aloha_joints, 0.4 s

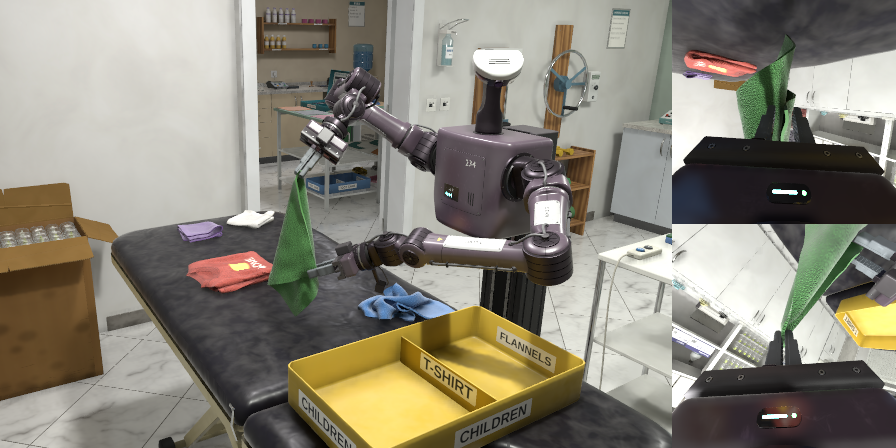R joints 127 35 -93 105 -74 -8 106, 586 -73 1245, 74 17 -65, -59 62 -52, 3. L joints 68 46 -86 111 -11 -23 78, 568 -33 998, 63 -67 -39, 73 68 0, 24. Torso joints 722. Base. Camera 1244 1192 1576, -49 -82 -31, -86 51 2
[1.182, 0.798, -1.509, 1.945, -0.199, -0.393, 1.357, 0.22, 2.224, 0.619, -1.624, 1.828, -1.289, -0.139, 1.850, 0.03, 0.722, 0.000, 0.000, 0.000]

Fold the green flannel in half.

[1.181, 0.799, -1.509, 1.944, -0.199, -0.391, 1.356, 0.00, 2.225, 0.619, -1.624, 1.828, -1.290, -0.140, 1.852, 0.00, 0.722, 0.000, 0.000, 0.000]
